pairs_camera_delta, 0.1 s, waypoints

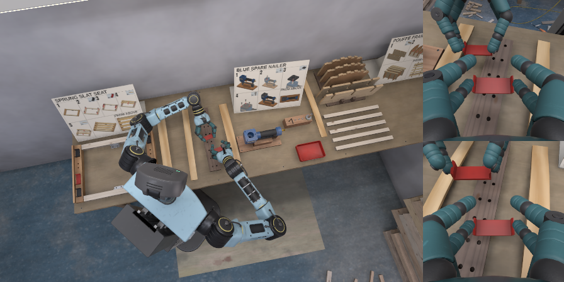R 39 32 1350, -32 -48 81, 92 -38 13, 41, tips 19 -29 131, 19 28 131, -19 34 132, -19 -34 132. L -18 -24 1341, 33 88 33, -91 39 -14, 41, tips 19 29 131, 19 -29 131, -19 -34 132, -19 34 132. Base. Camera 1400, 1 -32 -95

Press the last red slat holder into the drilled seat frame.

R: position x=+0 y=+0 z=+0 rotation rx=-0.1 ry=+0.2 rz=+0.4 grip=-1 thumb thumb_x=+0 thumb_y=+0 thumb_z=+0 index index_x=+0 index_y=+0 index_z=+0 middle middle_x=+0 middle_y=-23 middle_z=-6 ring ring_x=+0 ring_y=+23 ring_z=-6 | L: position x=+0 y=+0 z=+0 rotation rx=-0.2 ry=+0.2 rz=+0.5 grip=-1 thumb thumb_x=+0 thumb_y=+0 thumb_z=+0 index index_x=+0 index_y=+0 index_z=-1 middle middle_x=+0 middle_y=+24 middle_z=-6 ring ring_x=+0 ring_y=-24 ring_z=-6 | base forward=-2 left=+2 turn_left=+1.1
